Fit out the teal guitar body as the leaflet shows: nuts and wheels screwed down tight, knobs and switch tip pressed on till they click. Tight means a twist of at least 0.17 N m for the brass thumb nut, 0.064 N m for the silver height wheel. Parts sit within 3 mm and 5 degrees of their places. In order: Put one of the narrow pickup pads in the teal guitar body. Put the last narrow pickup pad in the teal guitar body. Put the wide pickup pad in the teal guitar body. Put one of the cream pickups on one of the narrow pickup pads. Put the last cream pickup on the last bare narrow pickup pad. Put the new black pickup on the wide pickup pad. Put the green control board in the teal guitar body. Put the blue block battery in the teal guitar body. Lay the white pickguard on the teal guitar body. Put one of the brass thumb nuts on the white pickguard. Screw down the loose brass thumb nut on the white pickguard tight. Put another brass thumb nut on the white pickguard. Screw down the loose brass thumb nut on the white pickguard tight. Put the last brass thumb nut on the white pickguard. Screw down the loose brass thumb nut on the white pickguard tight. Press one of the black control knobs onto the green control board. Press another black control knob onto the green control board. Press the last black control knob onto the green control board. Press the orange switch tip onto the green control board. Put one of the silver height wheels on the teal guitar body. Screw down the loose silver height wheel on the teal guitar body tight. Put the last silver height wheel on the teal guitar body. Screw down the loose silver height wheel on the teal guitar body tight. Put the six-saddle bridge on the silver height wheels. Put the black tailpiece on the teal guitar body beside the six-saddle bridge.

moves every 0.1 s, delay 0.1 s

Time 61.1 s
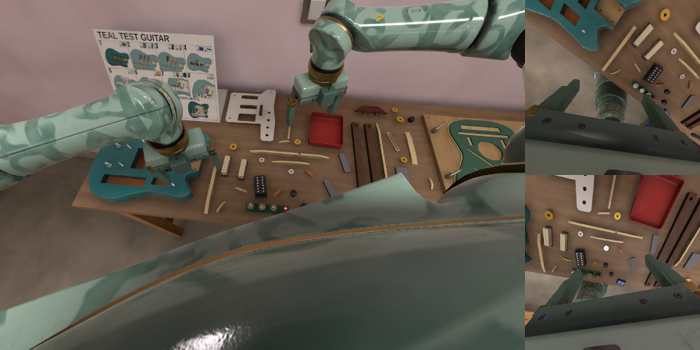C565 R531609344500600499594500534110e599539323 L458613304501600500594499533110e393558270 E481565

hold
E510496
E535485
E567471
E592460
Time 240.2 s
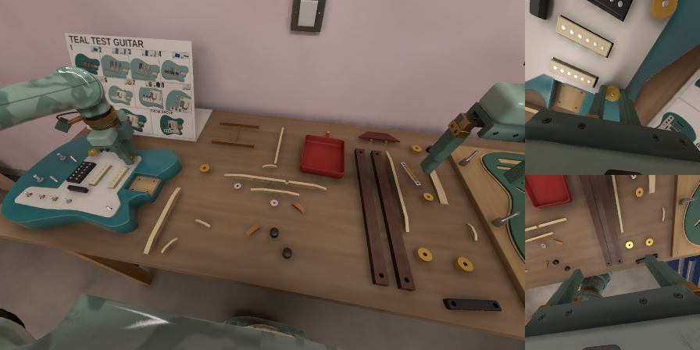C553 R579562300500600499599500484110e631522252 L404611351501600500495500600023e377542285 E510552

hold
L500499499500504500500
L500499499500523500500e500497500
L500499499500544500500
L500499500500555500500
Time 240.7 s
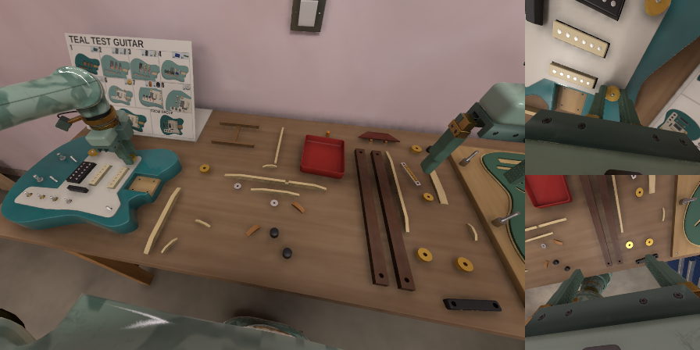C553 R579562300500600499599500484110e631522252 L404611351501600500509500600023e377541285 E510552

L500499500500557500500
L500499500501557500500
L500499500501557500500
L500499500500557500500
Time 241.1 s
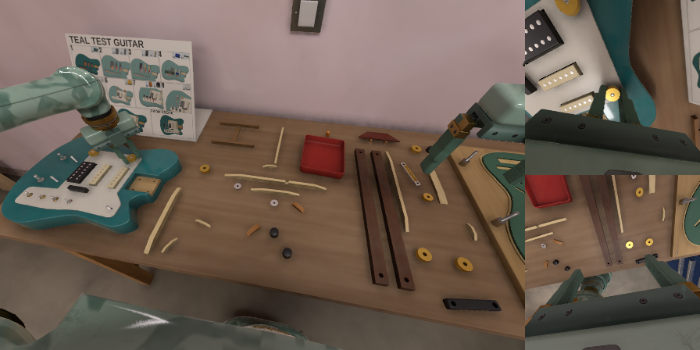C553 R579562300500600499599500484110e631522252 L404612351500600500572500569023e377543285 E510552

L500499500500556500500
L500499500500556500500
L500499500500557500500e500500500
L500499500500557500500
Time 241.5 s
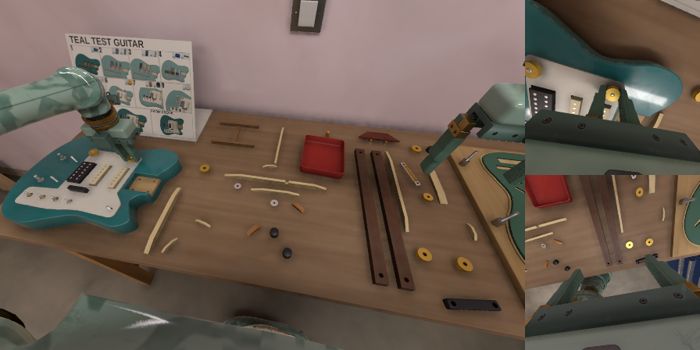C553 R579562300500600499599500484110e631522252 L404612351500600500600500491023e377545284 E510552

L500499500500557500500
L500499500500558500500
L500499500500557500500
L500499500500557500500
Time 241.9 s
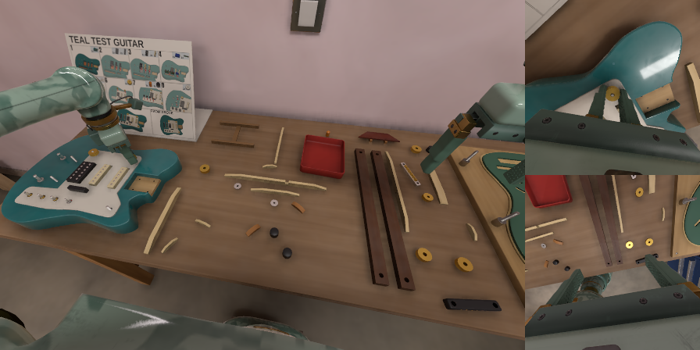C553 R579562300500600499599500484110e631522252 L404612351500600500551500414023e377545284 E510552

L500499500500557500500
L500499500500557500500
L500499500500557500500e500500500
L500499500500557500500
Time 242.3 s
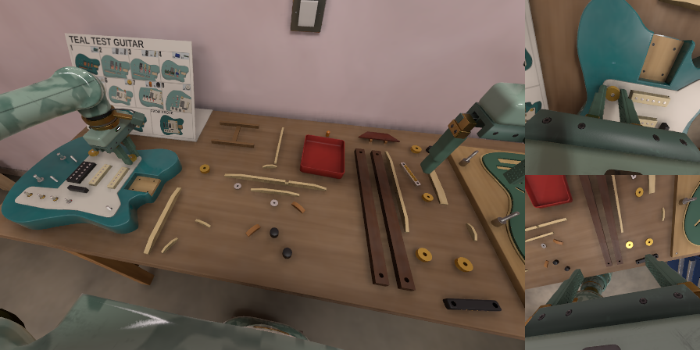C553 R579562300500600499599500484110e631522252 L404612351500600500479500402023e377547284 E510552

L500499500500557500500
L500499500500557500500
L500499500500557500500
L500499500500557500500
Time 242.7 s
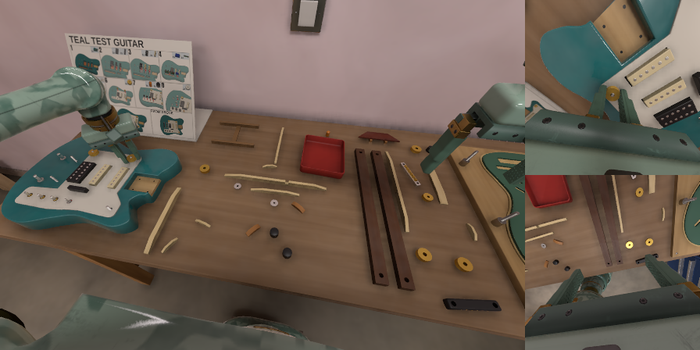C553 R579562300500600499599500484110e631522252 L404612351500600500408500460023e377548284 E510552

L500499500500557500500
L500499500500557500500
L500499500500553500500e500500500
L500499500500533500500
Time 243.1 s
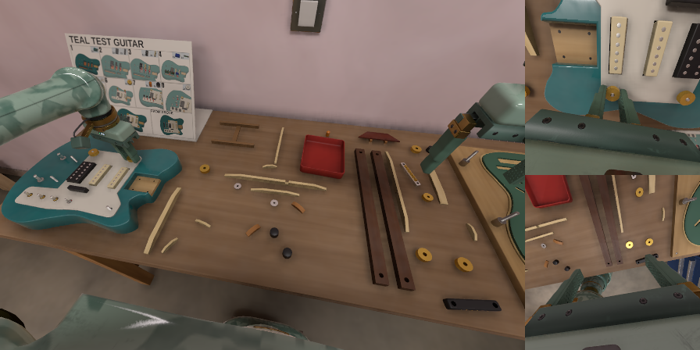C553 R579562300500600499599500484110e631522252 L404612351500600500410500543023e377550283 E510552

L500499500500512500500
L500499500500502500500
hold
L500499500500500500514
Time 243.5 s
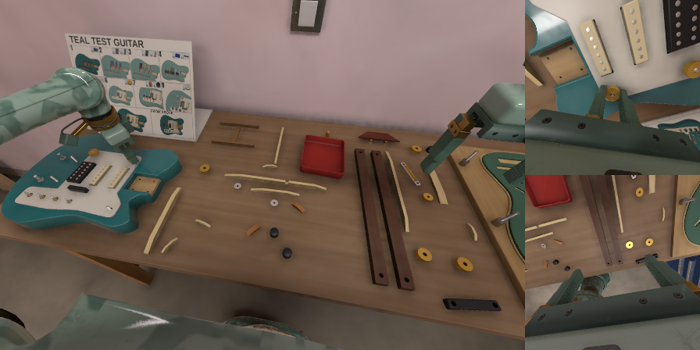C553 R579562300500600499599500484110e631522252 L404612351500600500426500567023e377550283 E510552

L500499500500500500510
hold
hold
L500500499500496500500
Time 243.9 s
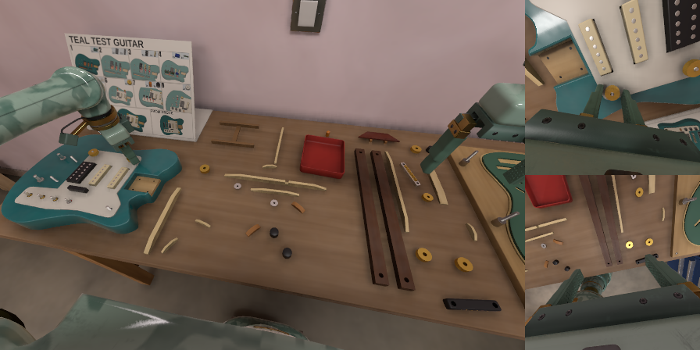C553 R579562300500600499599500484110e630522252 L404612351500600500426500568033e377549283 E510552

L500499499500475500500
L500499499500454500500
L500499499500444500500
L500500500500441500500
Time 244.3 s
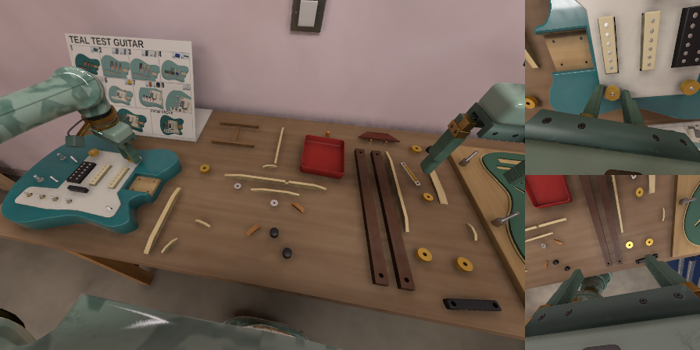C553 R579562300500600499599500484110e631522252 L404612351500600500408500538033e377549283 E510552

L500500500500441500500
L500499500500441500500
L500499499500442500500
L500500499500442500500e499494500
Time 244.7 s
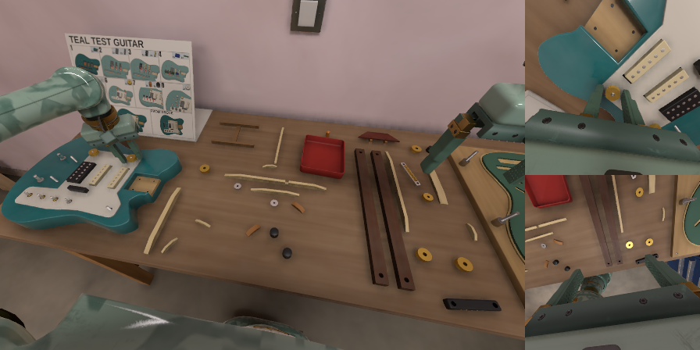C553 R579562300500600499599500484110e631522252 L404612351500600500411500453033e377548284 E510552

L500500499500441500500
L500499500500441500500
L500499500500441500500
L500499500500442500500
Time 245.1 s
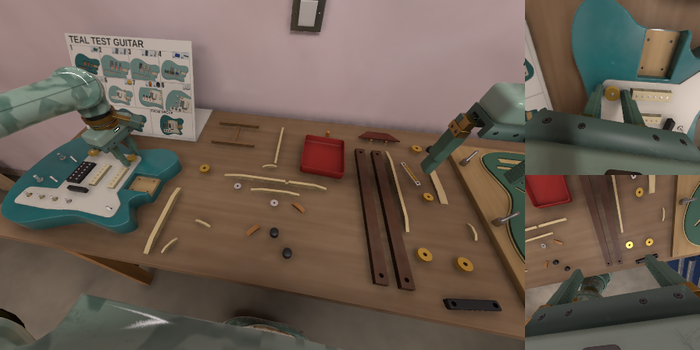C553 R579562300500600499599500484110e630522252 L404611351500600500479500402033e377546284 E510552

L500500499500442500500
L500500499500441500500
L500499500500441500500
L500499500500442500500e500494501
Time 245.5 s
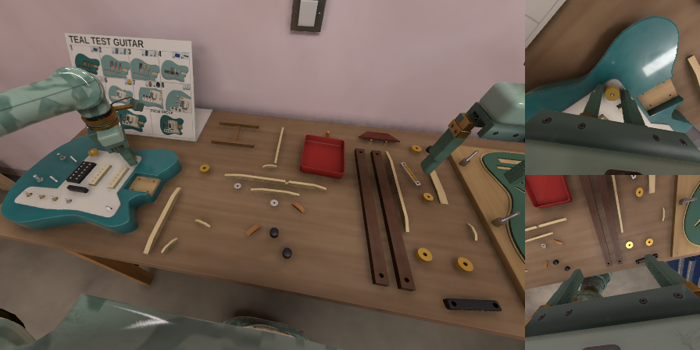C553 R579562300500600499599500484110e630522252 L404612351500600500561500421033e377545284 E510552

L500500499500441500500
L500499499500445500500
L500499499500465500500
hold
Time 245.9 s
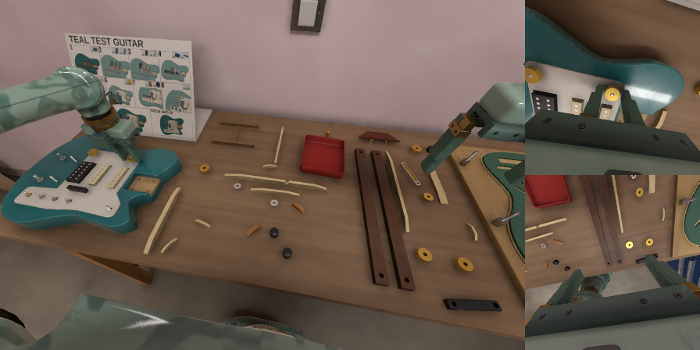C553 R579562300500600499599500484110e630522252 L404611351500600500600500494033e377543284 E510552

L500500500
hold
L500500500500500500468
hold
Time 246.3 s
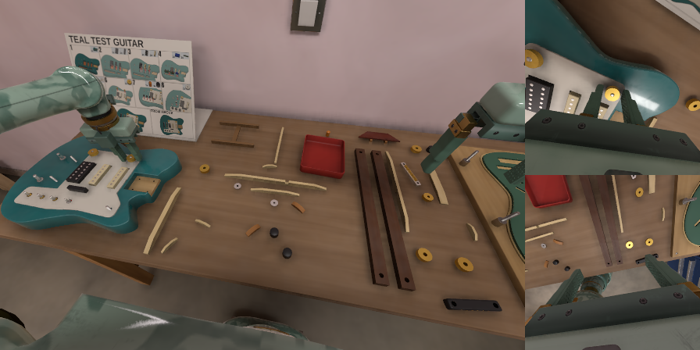C553 R579562300500600499599500484110e630522252 L404611351500600500600500505033e377543284 E510552

hold
hold
L500499499500504500500
L500500499500522500500
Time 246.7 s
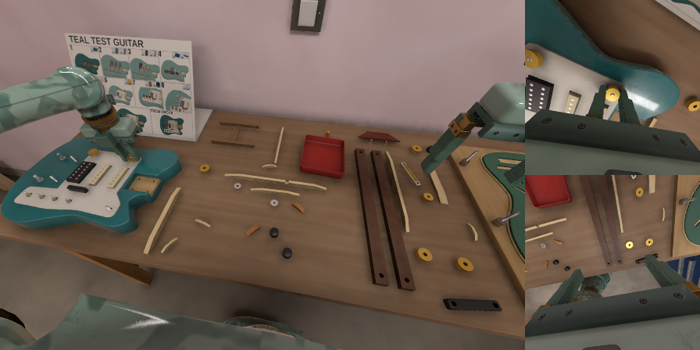C553 R579562300500600499599500484110e630522252 L404611351500600500600500504023e377543284 E510552

L500500499500541500500
L500500499500550500500
L500499499500552500500
L500499499500552500500
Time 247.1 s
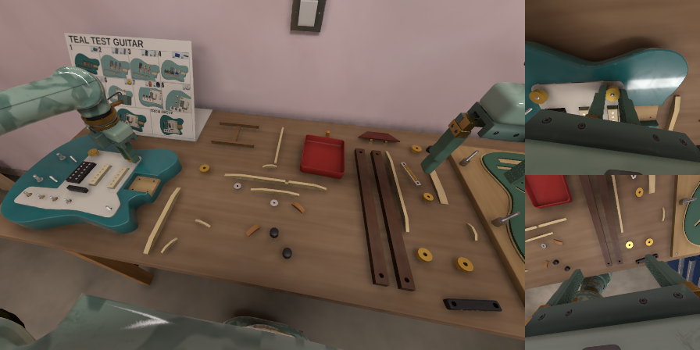C553 R579562300500600499599500484110e630522252 L404611351500600500590500456023e377544284 E510552

L500499499500553500500
L500499499500552500500e500499500
L500499499500552500500
L500499500500552500500
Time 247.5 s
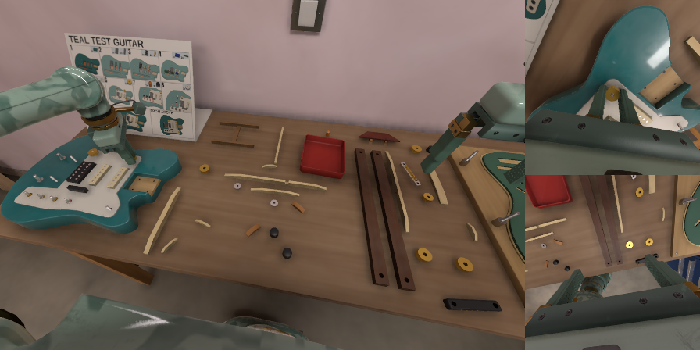C553 R579562300500600499599500484110e631522252 L404612351500600500523500403023e377545284 E510552

L500499500500549500500
L500499500500534500500
L500499500500516500500
L500499500500508500500
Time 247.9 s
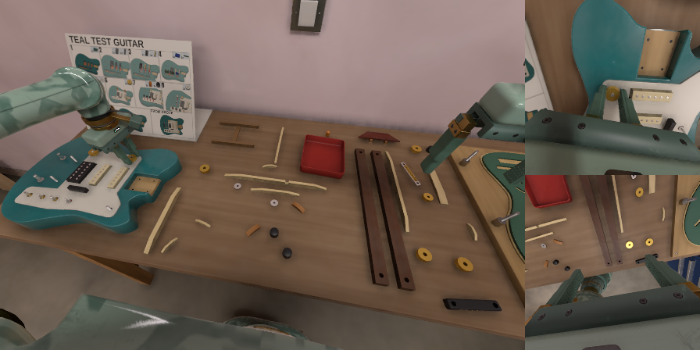C553 R579562300500600499599500484110e631522252 L404612351500600500465500406023e377546284 E510552

L500499500500506500500
L500499500500506500500
L500499500500506500500
L500499500500506500500
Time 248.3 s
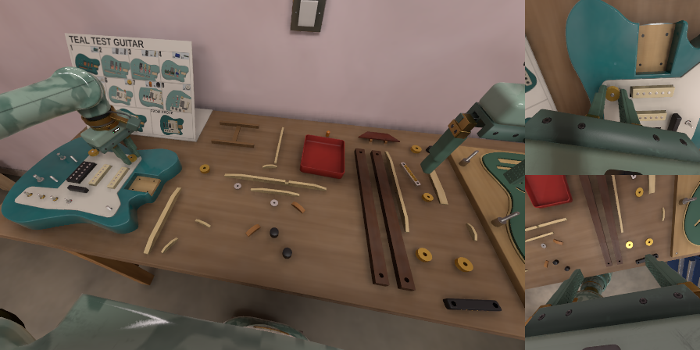C553 R579562300500600499599500484110e631522252 L404612351500600500457500410023e377547284 E510552

L500499500500506500500
L500499500500506500500
L500499500500506500500
L500499500500506500500
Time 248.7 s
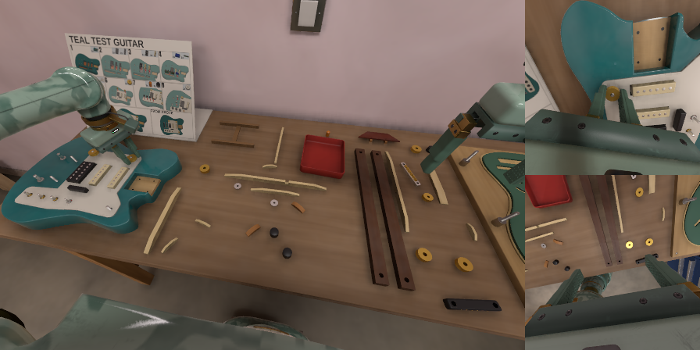C553 R579562300500600499599500484110e631522252 L404612351501600500449500414023e377547284 E510552

L500499500500506500500
L500499500500507500500
L500499500500507500500
L500499500500506500500
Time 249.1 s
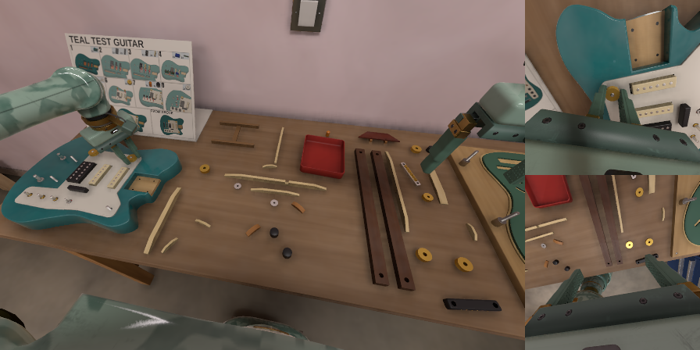C553 R579562300500600499599500484110e631522252 L404612351501600500441500420023e377547284 E510552

L500499500500506500500
L500499500500506500500
L500499500500506500500
L500499500500506500500
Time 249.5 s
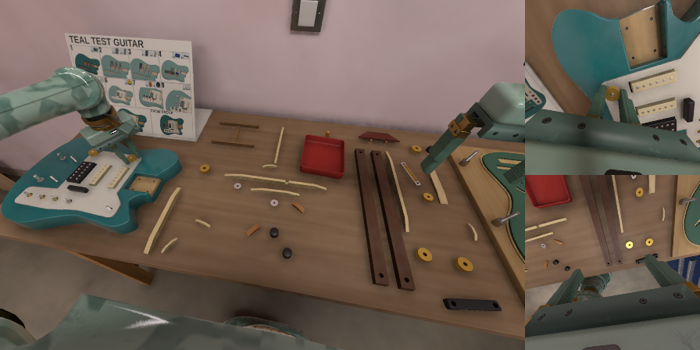C553 R579562300500600499599500484110e631522252 L404612351501600500434500425023e377547284 E510552

L500499500500506500500
L500499500500507500500
L500499500500507500500
L500499500500506500500
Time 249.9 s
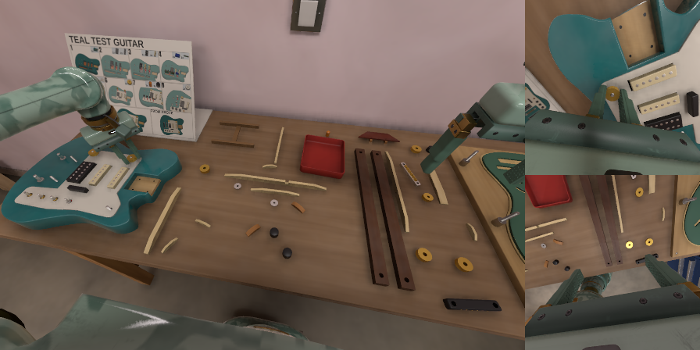C553 R579562300500600499599500484110e631522252 L404612351501600500427500432023e377547284 E510552

L500499500500506500500
L500499500500506500500
L500499500500506500500
L500499500500507500500
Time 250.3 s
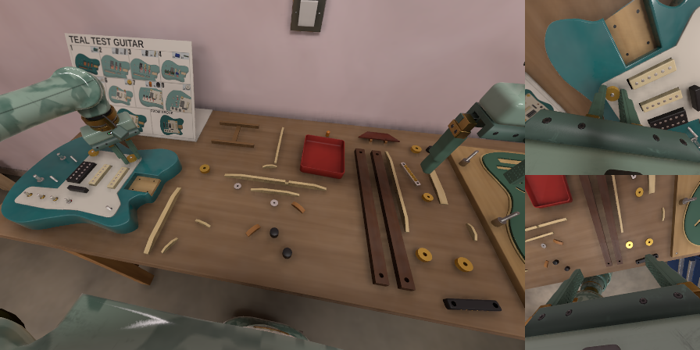C553 R579562300500600499599500484110e631522252 L404612351501600500421500438023e377548284 E510552

L500499500500507500500
L500499500500506500500
L500500500500499500500
hold
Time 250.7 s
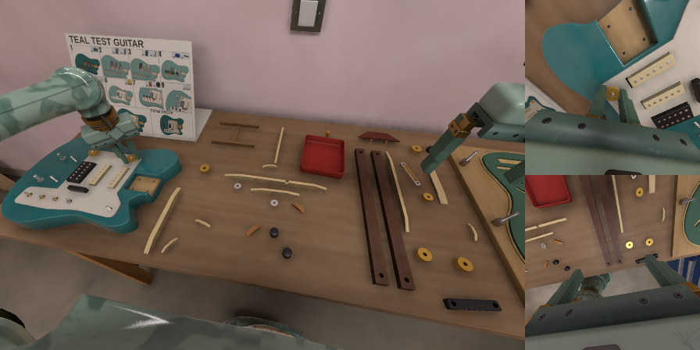C553 R579562300500600499599500484110e631522252 L404612351501600500417500445023e377548284 E510552

hold
hold
hold
L500500500500505500500
L500500500500510500500
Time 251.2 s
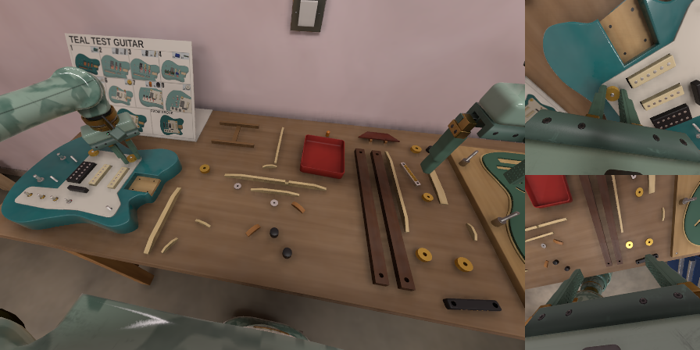C553 R579562300500600499599500484110e631522252 L404612351501600500418500443023e377548284 E510552

L500500500500508500500
L500500500500504500500
hold
hold
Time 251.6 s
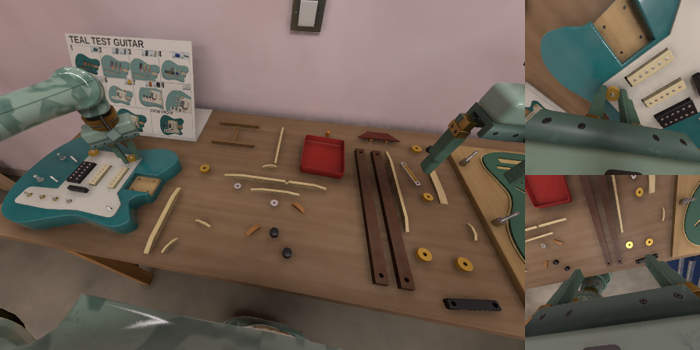C553 R579562300500600499599500484110e630522252 L404612351501600500413501451023e377548284 E510552

L500500500500500500515
L500500500500500500514
hold
L500499499
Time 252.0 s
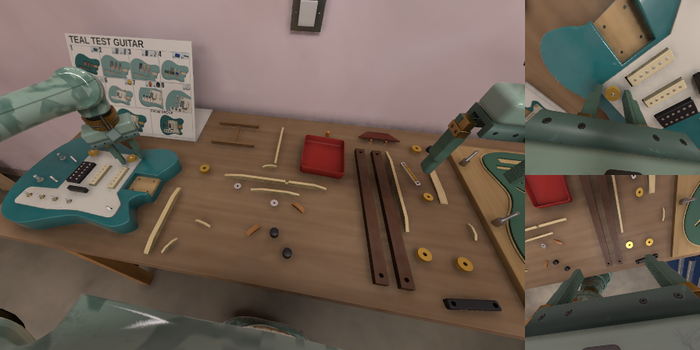C553 R579562300500600499599500484110e631522252 L404612351501600500413501451037e377548284 E510552

L500497499
L502487499
L507478499500498500500
L520476499500488500500
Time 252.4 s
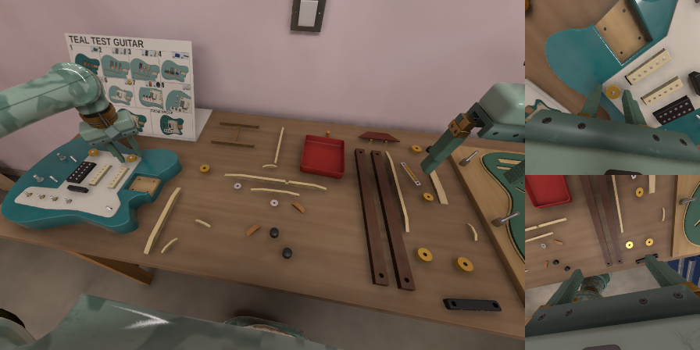C553 R579562300500600499599500484110e631522252 L404610351501600500413500451037e377547283 E510552

L534481498500477500500
L540489498500472500500
L540494498500470500500
L538498497500470500500
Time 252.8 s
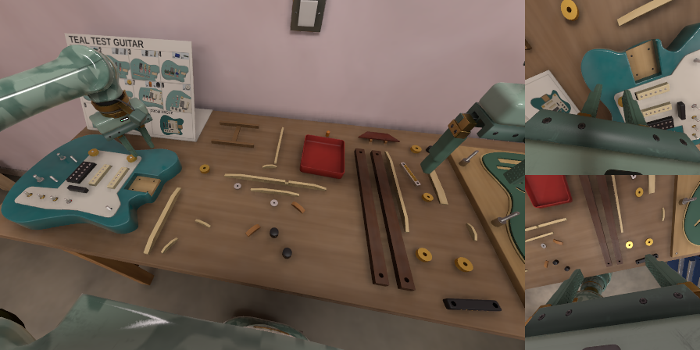C553 R579562300500600499599500484110e630522252 L419601350500600501434501425037e379545287 E510552

L537499497500470500500
L537500498500470500500
L536500498500470500500
L536500498500470500500
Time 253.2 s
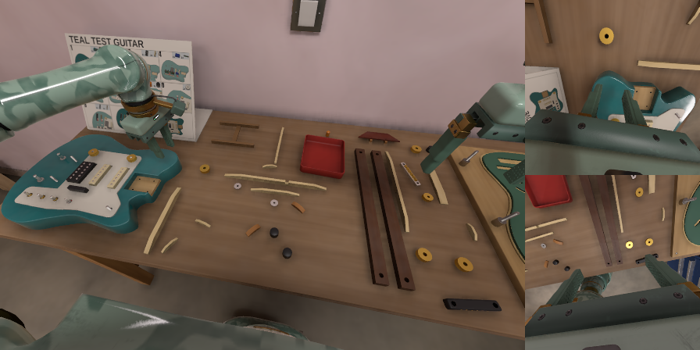C553 R579562300500600499599500484110e630522252 L435601350500600501473501404037e385545294 E510552

L535499498500470499500
L535499498500470499500
L537499498500470500500e522492517
L538500497500470500500
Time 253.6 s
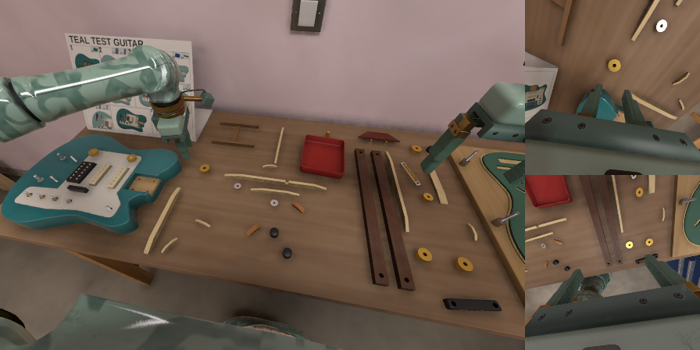C553 R579562300500600499599500484110e631522252 L450601349500600501517501402037e393544301 E510552

L539499497500471500500
L540499498500471499500
L539499498500473499500
L532499498500480500500
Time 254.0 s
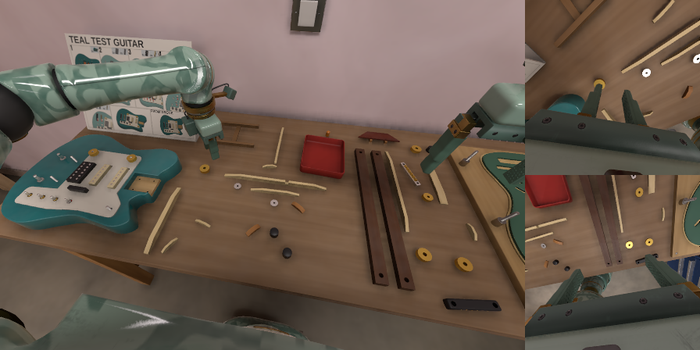C553 R579562300500600499599500484110e630522252 L467601348500600500557500418037e404541309 E510552

L523500498500488500500
L513500499
L504499499501498499500
hold
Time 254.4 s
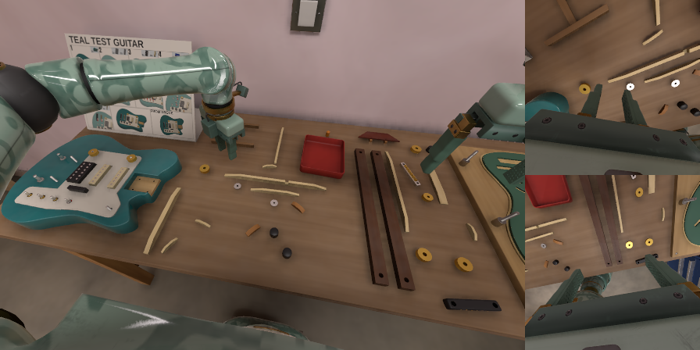C553 R579562300500600499599500484110e630522252 L476601348499600500570500428037e413539313 E510552

L499499500500500500500
L500500500
hold
hold
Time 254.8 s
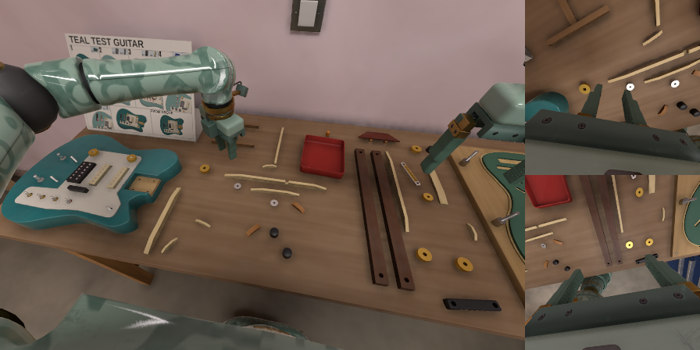C553 R579562300500600499599500484110e630522252 L476601348500600500570500428037e413539313 E510552

hold
B500499500
B500495500
B500489500
B500483500
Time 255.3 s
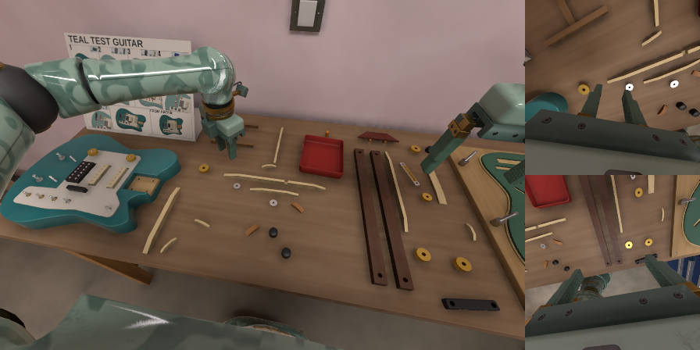C553 R579562300500600499599500484110e631522252 L476601348500600500570500428037e413539312 E510552

B500478500
B500473500
B500468500
B501463500
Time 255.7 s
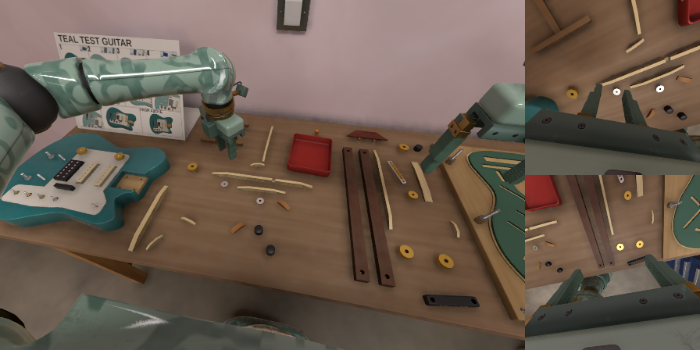C553 R579562300500600499599500484110e631522252 L476601348500600500570500428037e413539312 E510552

B501458500
B500454501
B500450501
B500448500
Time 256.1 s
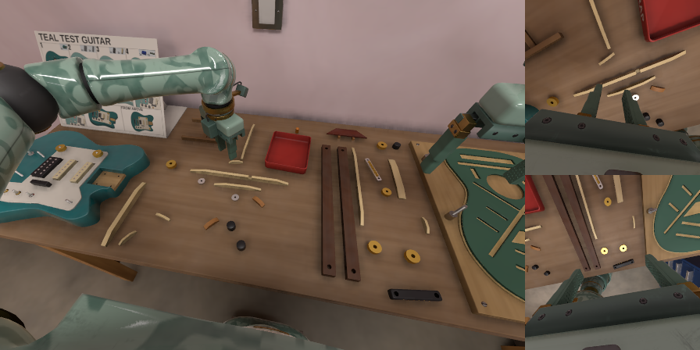C553 R579562300500600499599500484110e628522252 L476601348500600500570500428037e410539313 E510552

B500445500
B501442500
B501440500
B500440500
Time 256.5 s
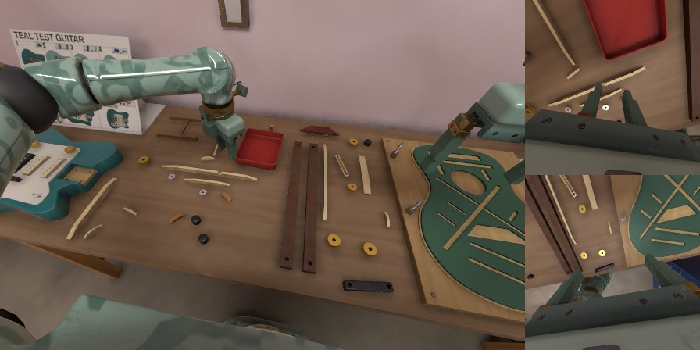C553 R579562300500600499599500484110e627522252 L476601348500600500570500428037e410539313 E510552

B500439500
B500438501
B501438501
B501440500
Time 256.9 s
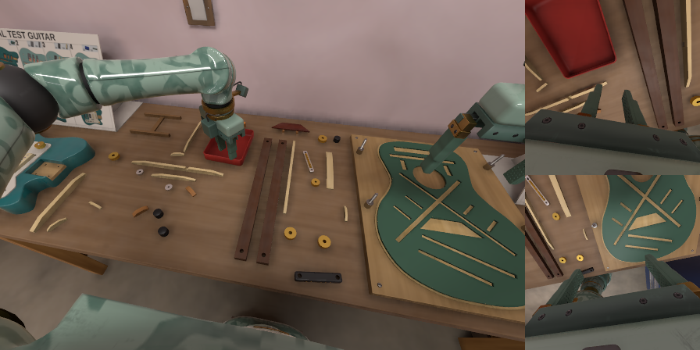C553 R579562300500600499599500484110e627522252 L476601348500600500570500428037e409539313 E510552

B500441500
B500444500
B500447500
B500450500
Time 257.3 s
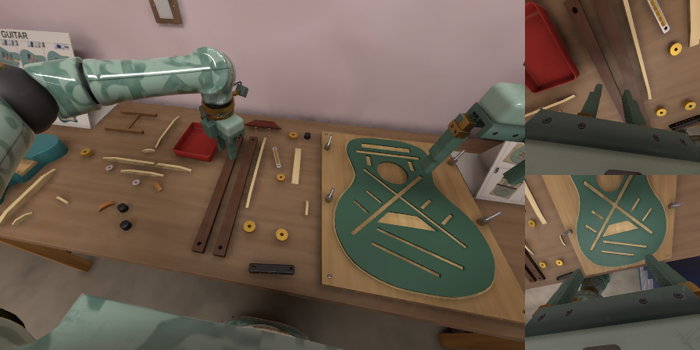C553 R579562300500600499599500484110e630522252 L476601348500600500570500428037e412539313 E510552

B501452500
B501457500
B500460500
B500465500
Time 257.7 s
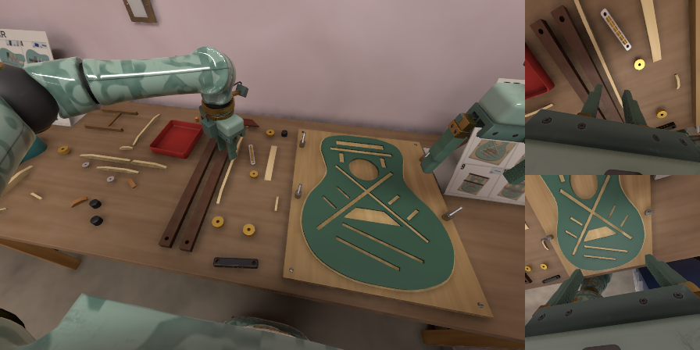C553 R579562300500600499599500484110e628522252 L476601348500600500570500428037e410539313 E510552

B500471501
B500476501
B500481500
B500487500
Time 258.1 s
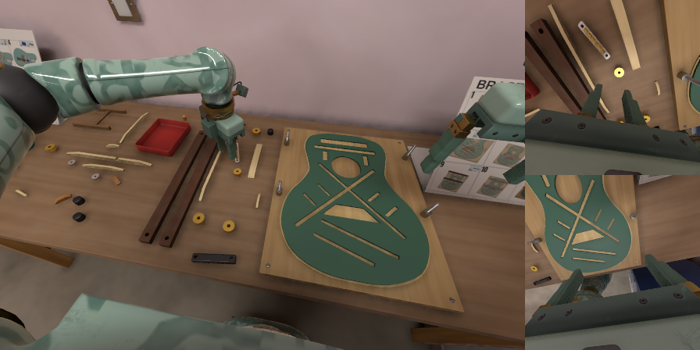C553 R579562300500600499599500484110e629522252 L476601348500600500570500428037e411539313 E510552

B500493500
hold
hold
hold
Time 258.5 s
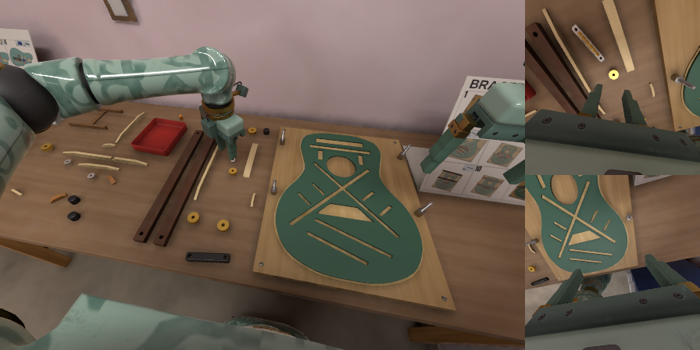C553 R579562300500600499599500484110e630522252 L476601348500600500570500428037e412539313 E510552

hold
L501513500
L502527501
L503538501
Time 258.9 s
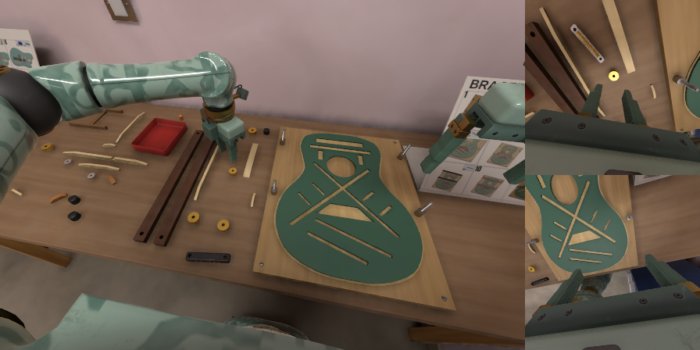C552 R579562300500600499599500484110e630522252 L476605348500600500570500428037e413540313 E510552

L504540501
L503536500
L500527500
L500515500
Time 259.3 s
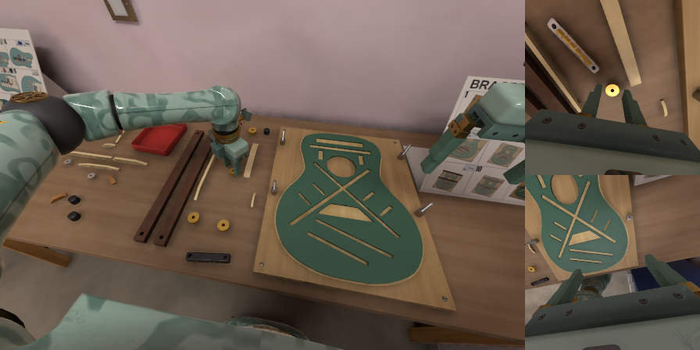C553 R579562300500600499599500484110e630522252 L477621348499600500570500428037e416550313 E510552

hold
hold
L500499499
L499499499500500500464
hold
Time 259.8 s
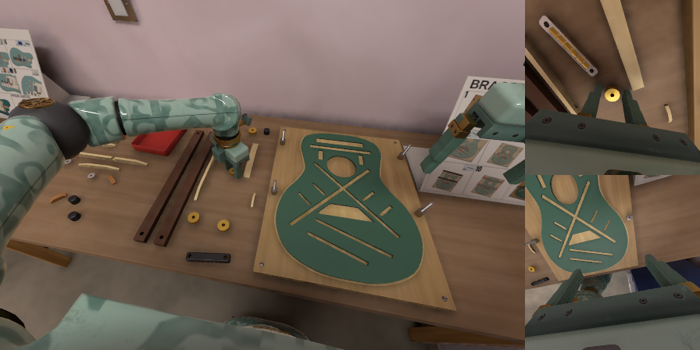C553 R579562300500600499599500484110e630522252 L477623348500600500570500428037e416552312 E510552

hold
hold
L500497500
L500486500
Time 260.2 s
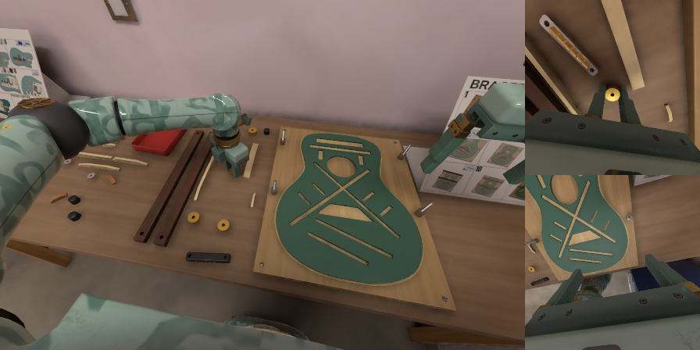C553 R579562300500600499599500484110e630522252 L477623348500600500570500428024e416552312 E510552

L499473500500499500500
L495462499500491500500
L489459499500483500500
L481466499500476500500
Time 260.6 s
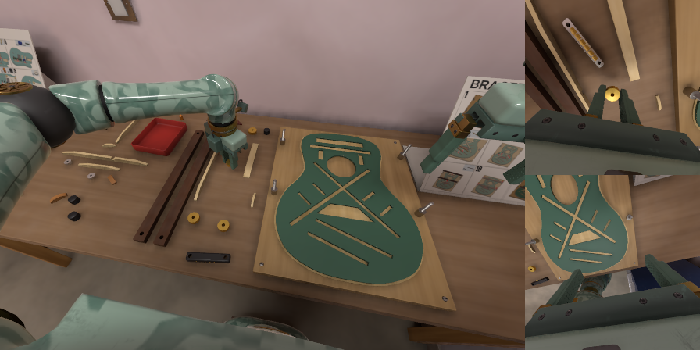C553 R579562300500600499599500484110e630522252 L476611348500600501576500435024e414546312 E510552

L475475499499471500500
L471484499499469499500
L469490500500468500500
L469495500500469500500
